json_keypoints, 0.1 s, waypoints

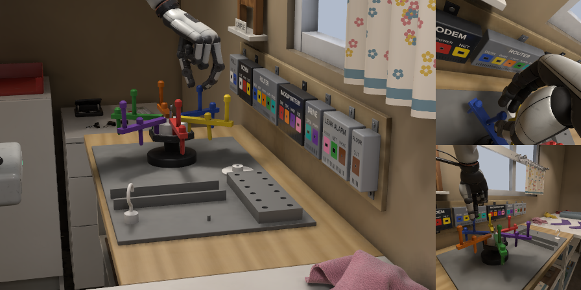R 656 90 208, -3 -5 -100, 82 -57 1, 24, tips 21 44 177, 34 89 178, 9 90 179, -14 57 85, -31 57 77. Base. Camera 243 -1760 583, 23 93 -28, 97 -24 0
{"arm": {"points": [659.5, 96.0, 327.6, 638.2, 102.4, 207.7, 674.5, 77.0, 208.0], "thumb": [21.2, 43.7, 176.9], "index": [33.6, 88.8, 178.2], "middle": [8.6, 89.9, 178.6], "ring": [-14.1, 56.8, 85.0], "little": [-31.3, 57.2, 76.6]}, "base": [0.0, 0.0, 0.000]}

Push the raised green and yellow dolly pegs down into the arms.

{"arm": {"points": [637.4, 75.3, 352.8, 617.3, 85.1, 232.8, 656.6, 62.8, 232.9], "thumb": [21.4, 42.5, 176.9], "index": [33.6, 89.3, 178.2], "middle": [8.6, 88.9, 177.6], "ring": [-14.1, 57.5, 90.8], "little": [-30.3, 57.2, 81.6]}, "base": [0.5, -0.1, 0.000]}
